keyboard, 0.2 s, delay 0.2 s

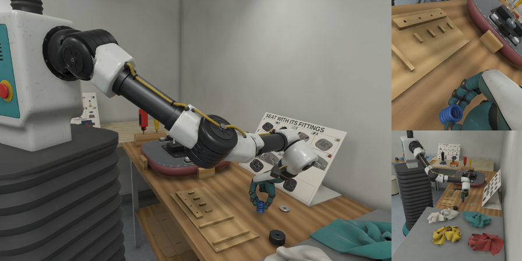R 230 448 742, 0 100 -1, -67 0 75, 20, tips 15 30 124, 24 65 125, 6 64 125, -10 40 61, -21 40 55. Base. Camera 473, 0 26 97, 100 -2 0

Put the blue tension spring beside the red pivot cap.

> a24 r12 w36 x15 thumb 0 1 -1 ring 0 0 -1 little 0 1 -1
